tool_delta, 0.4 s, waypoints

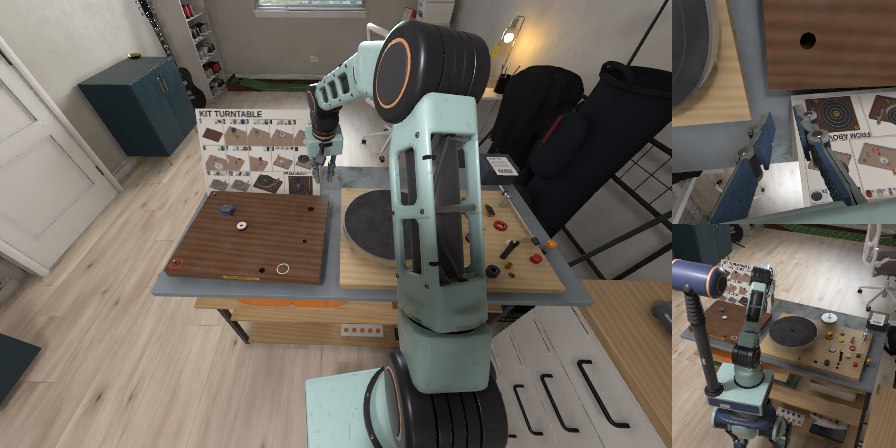R -41 507 667, -5 97 25, -98 -1 -18, 27. Base. Camera 641, 0 74 67, 100 0 0

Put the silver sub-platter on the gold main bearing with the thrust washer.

R493353496507500520500
